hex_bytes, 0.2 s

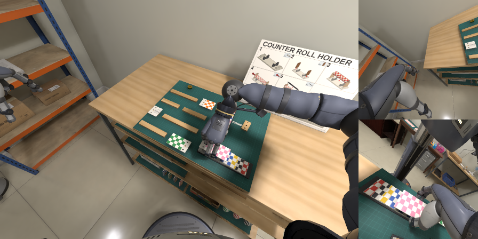R 133 504 270, -1 100 -2, -52 -2 -86, 51, tips 15 13 125, 24 79 125, 6 79 125, -10 42 56, -22 42 51. L -436 290 298, 0 100 0, 6 0 -100, 96, tips 15 12 123, 23 -106 124, 6 -106 125, -10 -40 67, -21 -39 60. Base. Head -3 51. Camera 560, 0 78 63, 100 0 0

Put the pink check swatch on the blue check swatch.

8048078878008008009E3800800800800800800800800800800800800800800800800800800800800800000800800800800800800800800800800800800800800800800800800800800
